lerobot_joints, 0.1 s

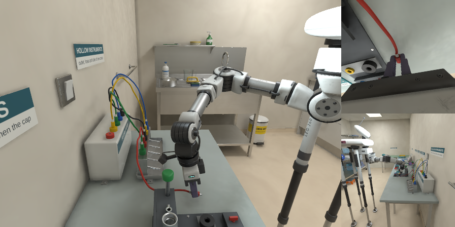R joints 44 99 -107 105 -75 77 60, 684 60 862, -19 2 -98, -6 -100 -1, 14. Torso joints 668. Base. Camera 805 550 1325, -7 -94 -35, -100 7 1
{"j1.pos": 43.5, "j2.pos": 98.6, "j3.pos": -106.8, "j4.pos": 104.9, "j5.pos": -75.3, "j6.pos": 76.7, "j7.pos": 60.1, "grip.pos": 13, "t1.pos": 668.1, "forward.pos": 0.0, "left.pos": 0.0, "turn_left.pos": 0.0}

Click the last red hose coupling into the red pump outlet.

{"j1.pos": 48.4, "j2.pos": 104.1, "j3.pos": -103.4, "j4.pos": 112.0, "j5.pos": -78.5, "j6.pos": 73.3, "j7.pos": 66.6, "grip.pos": 0, "t1.pos": 668.1, "forward.pos": -0.1, "left.pos": -0.2, "turn_left.pos": 0.0}
